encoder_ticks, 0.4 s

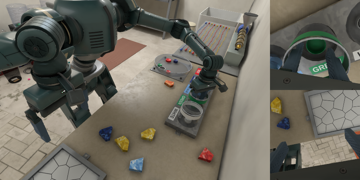R joints 108 88 -84 125 -75 110 -141, 305 -373 256, 0 0 -100, 1 -100 0, 110. L joints 79 27 -87 73 82 -85 9, 553 153 60, 0 0 -100, -60 -80 0, 44. Torso joints 393. Base. Camera 571 -520 585, -37 68 -64, 85 53 7
3280,3053,1096,3475,1198,3294,447,110,2951,2358,1055,2874,2979,1079,2147,44,393,0,0,2048

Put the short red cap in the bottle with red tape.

3280,3053,1096,3475,1198,3294,447,110,2991,2371,1081,2902,3001,1025,2157,44,393,0,0,2048
